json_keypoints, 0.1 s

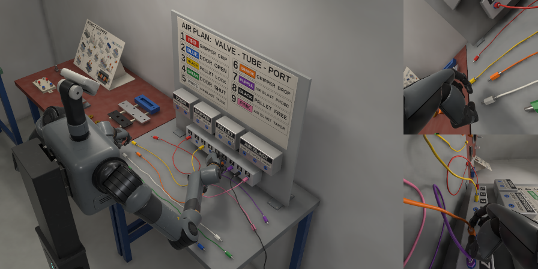R 652 -35 78, 80 4 -60, 8 98 18, 1, tips 15 33 107, 25 56 110, 6 45 63, -14 42 56. L 366 386 49, -2 19 -98, -94 -34 -5, 9, tips 17 -29 108, 25 -64 109, 6 -44 75, -13 -40 67. Base. Camera -334 -1164 1485, 47 61 -63, 79 -61 0
{"right": {"points": [556.4, -40.1, 150.3, 651.5, -45.2, 76.6, 653.2, -25.0, 80.3], "thumb": [15.2, 33.3, 107.0], "index": [24.7, 55.7, 110.0], "middle": [5.6, 45.1, 63.5], "ring": [-13.5, 42.4, 56.2]}, "left": {"points": [368.3, 362.8, 167.1, 352.2, 381.1, 48.7, 379.2, 390.9, 50.0], "thumb": [17.3, -28.7, 108.0], "index": [25.5, -63.7, 109.1], "middle": [5.6, -44.3, 74.8], "ring": [-13.1, -40.3, 66.7]}, "base": [0.0, 0.0, 0.000]}

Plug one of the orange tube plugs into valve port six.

{"right": {"points": [558.6, -41.0, 151.6, 656.1, -44.4, 80.9, 657.4, -24.3, 84.8], "thumb": [18.7, 45.8, 101.5], "index": [23.7, 44.2, 103.0], "middle": [5.6, 45.1, 63.4], "ring": [-13.3, 41.9, 56.6]}, "left": {"points": [368.8, 362.5, 167.0, 352.7, 380.9, 48.7, 379.5, 390.6, 50.0], "thumb": [17.2, -28.9, 108.0], "index": [25.7, -63.6, 109.2], "middle": [5.6, -44.3, 74.9], "ring": [-13.2, -40.3, 66.8]}, "base": [0.1, 0.0, 0.000]}
